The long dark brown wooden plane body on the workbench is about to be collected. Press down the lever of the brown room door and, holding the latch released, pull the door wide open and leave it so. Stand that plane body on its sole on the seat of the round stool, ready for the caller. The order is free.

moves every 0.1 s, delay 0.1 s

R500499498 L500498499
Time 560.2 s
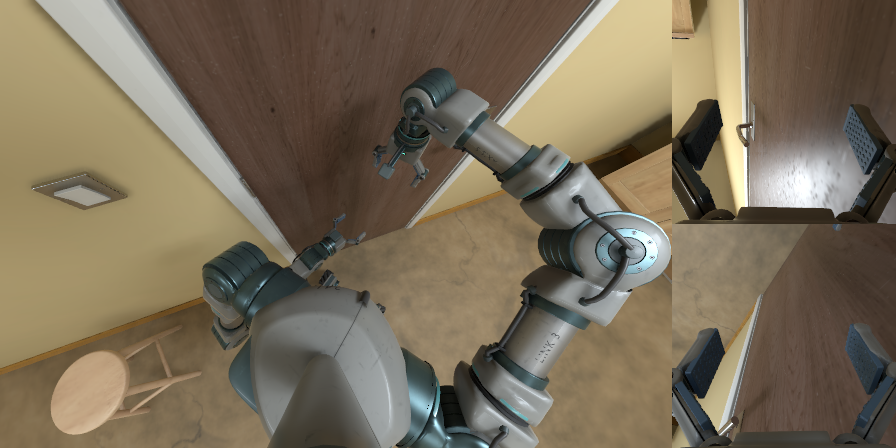C569 R539622331500600500416500555096e589574268 L519703328572517568431504572096e423687236 E533569

E495499
L500499499 E480496
R501498499 E458492
E433488
E409483
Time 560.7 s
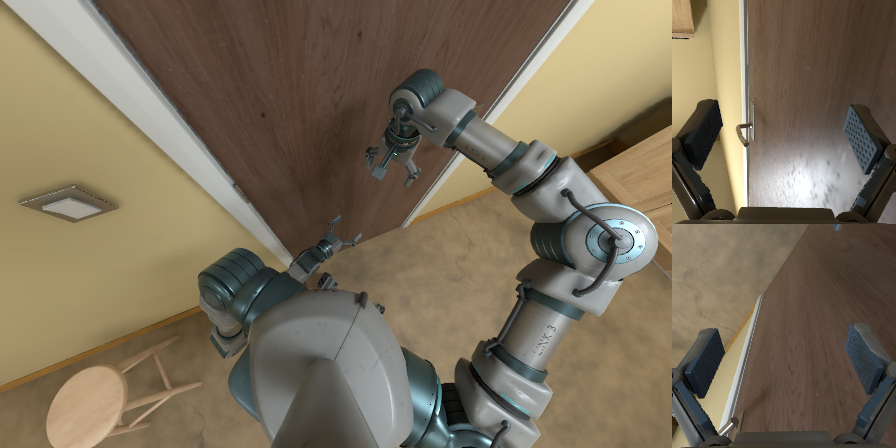C569 R532622333500600500412500548096e587574274 L513703329567517573426504567096e423688230 E529568

E386479
E365475
E348472
E336469
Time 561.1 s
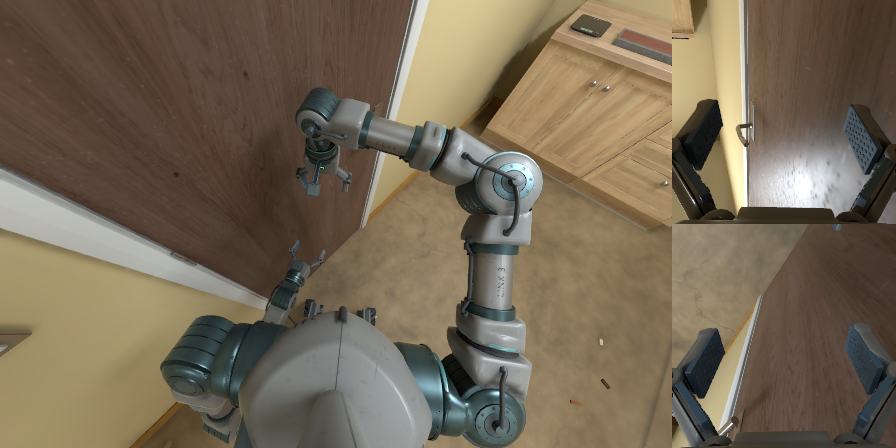C564 R486623335500600500400500505096e561575306 L470705323528517595404504528096e433689194 E503563

E327467
E323467
E322467
E327468
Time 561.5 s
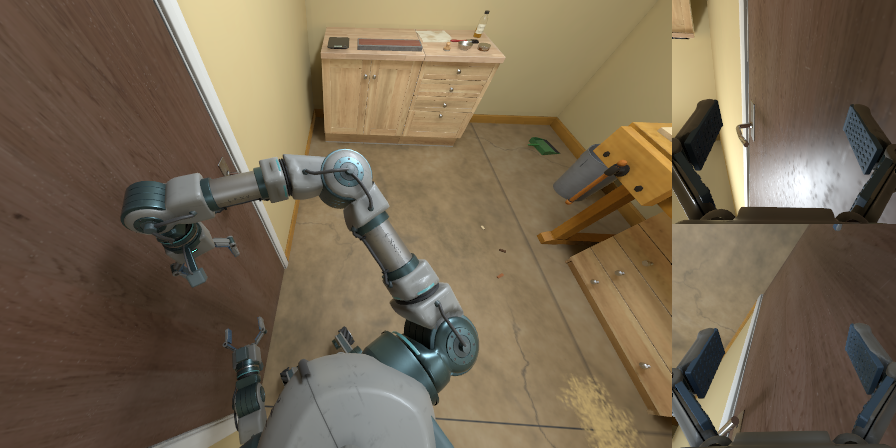C556 R422626296500600500423500437096e497578325 L418707276457517589410504456096e477691156 E461555

E336469
E349471
E366475
E386479
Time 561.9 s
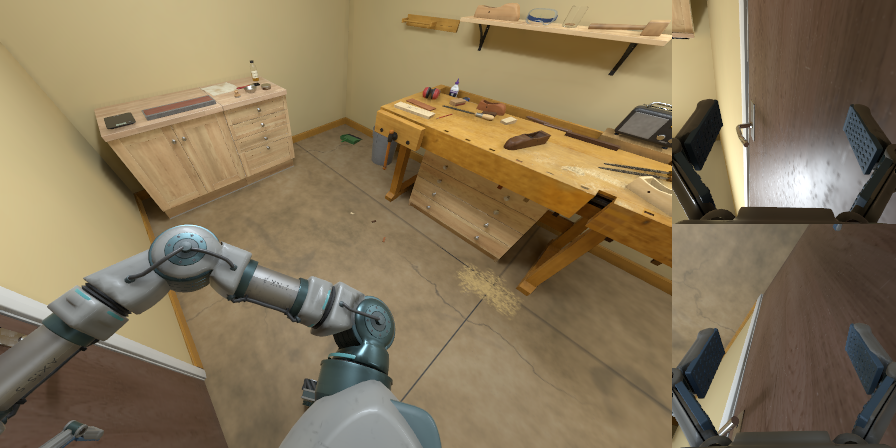C548 R399628224500600500485500401096e435580296 L410710207409517537463504407096e534694157 E419547

E409483
E435488
E462493
hold
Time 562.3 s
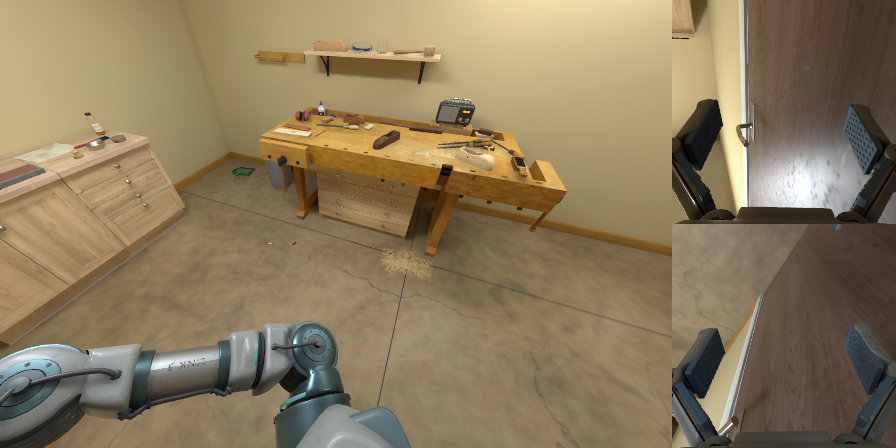C543 R412630178500600500531500405096e413582258 L430712167402517492508504400096e563696178 E392542

hold
hold
hold
hold
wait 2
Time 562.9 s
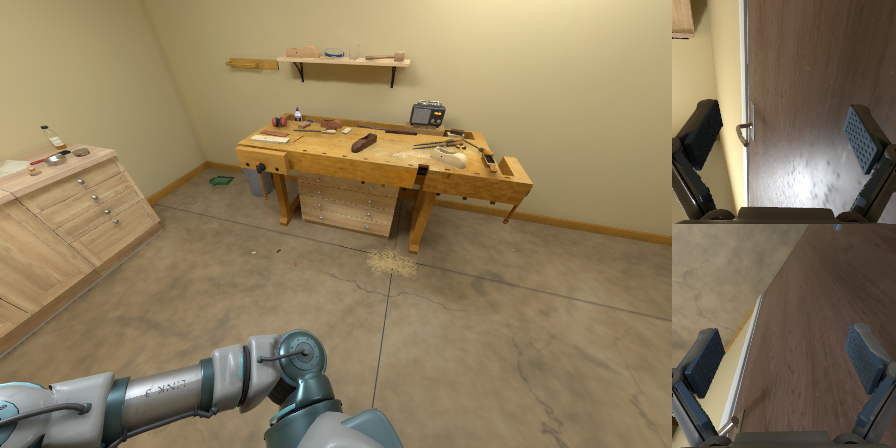C542 R414630174500600500535500406096e412582254 L432712165402517489512504401096e565696181 E390542

E508500
E523499
E544499
E567499
E590499
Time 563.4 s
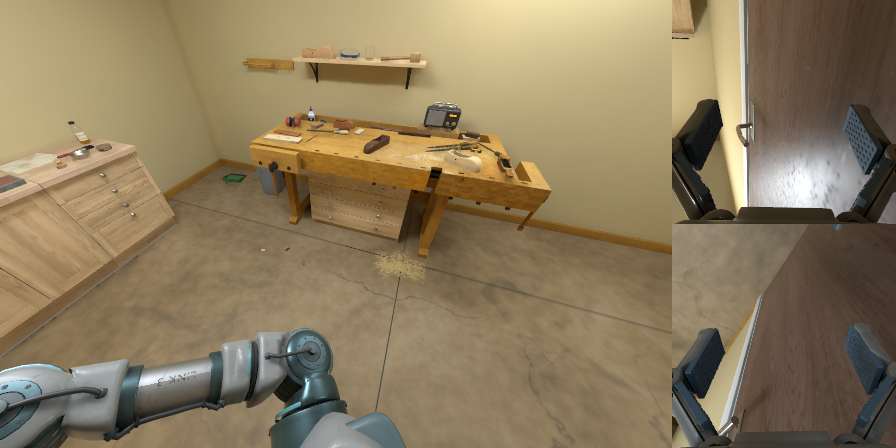C542 R410630181500600500527500404096e414582261 L427712170401517497504504400096e561696176 E395542

E612499
E631499
E648499
E662499
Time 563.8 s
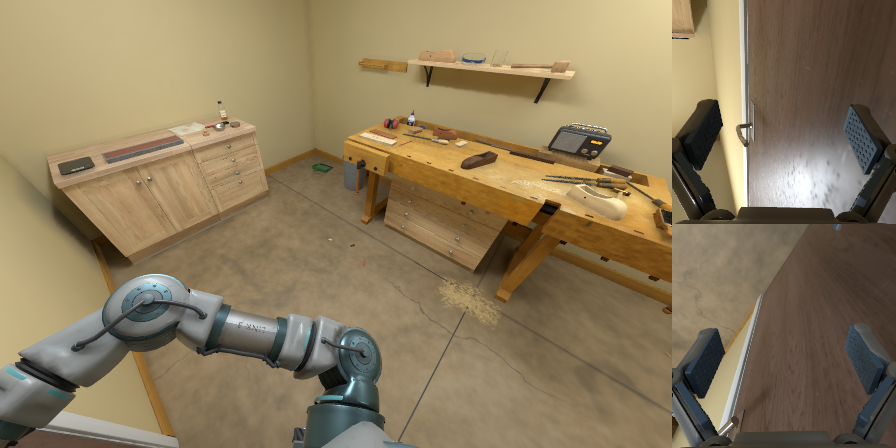C542 R399630225500600500483500402096e437582296 L409712208410517539461504408096e532696155 E420542

E672499
E679498
E683498
E683498
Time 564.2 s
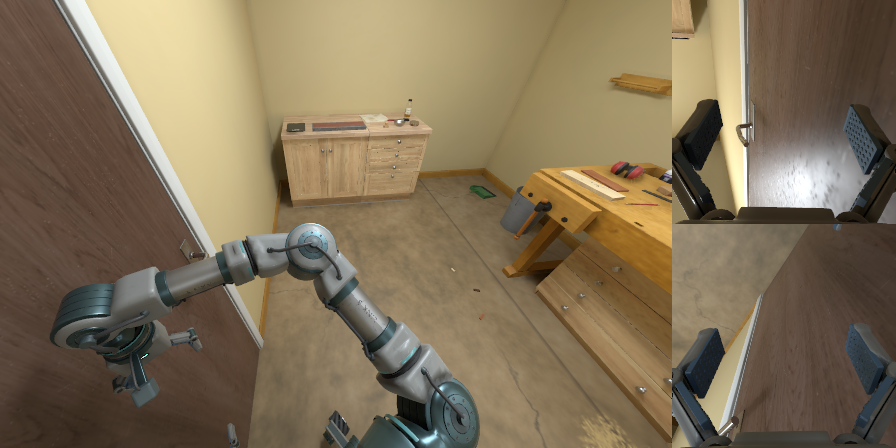C542 R423631295500600500421500438096e499582322 L419712275459517590409504458096e476696154 E462541

E679498
E671498
E660499
E647499
